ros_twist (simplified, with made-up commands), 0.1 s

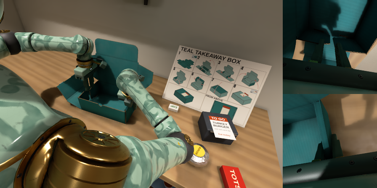R 505 -110 31, 37 4 -93, 8 -100 -1, 11. L 479 123 86, 2 1 -100, -100 -6 -2, 27. Base. Camera 2 -337 523, 75 28 -60, 40 -91 6

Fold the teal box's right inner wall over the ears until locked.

right_twist: {linear: {x: 0.000, y: 0.001, z: -0.011}, angular: {x: 0.00, y: 0.00, z: 0.00}}
right_gripper: {position: 0.010}
left_twist: {linear: {x: 0.000, y: 0.000, z: 0.000}, angular: {x: 0.00, y: 0.00, z: 0.00}}
left_gripper: {position: 0.028}
cmd_vel: {linear: {x: 0.000, y: 0.000}, angular: {z: 0.00}}
